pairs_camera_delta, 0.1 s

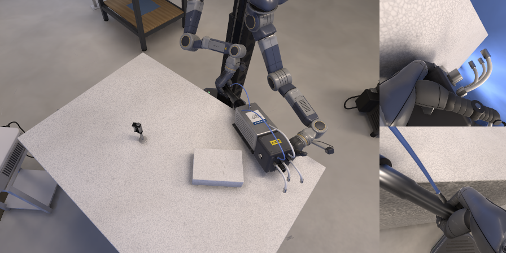R 198 -165 1291, 30 73 61, -92 40 -3, 0, tips 15 38 121, 19 48 125, 4 42 123, -12 47 122, -28 49 109. L 345 125 944, -81 6 -59, 30 -81 -50, 96, tips 81 28 94, 21 -104 124, 3 -104 124, -13 -103 122, -29 -103 103. Camera 1849, 0 -55 -83

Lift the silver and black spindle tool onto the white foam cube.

R: position x=+7 y=+17 z=+20 rotation rx=+0.0 ry=+0.0 rz=-0.3 grip=+6 thumb thumb_x=+0 thumb_y=-10 thumb_z=+2 index index_x=+1 index_y=+12 index_z=+1 middle middle_x=+0 middle_y=+10 middle_z=+1 ring ring_x=+0 ring_y=+10 ring_z=+0 little little_x=+0 little_y=+10 little_z=+0 | L: position x=-1 y=-2 z=-3 rotation rx=+0.1 ry=-0.7 rz=+0.1 thumb thumb_x=-1 thumb_y=+1 thumb_z=+0 index index_x=+1 index_y=+6 index_z=+2 middle middle_x=+1 middle_y=+10 middle_z=+1 ring ring_x=+1 ring_y=+8 ring_z=+1 little little_x=+0 little_y=-2 little_z=-2
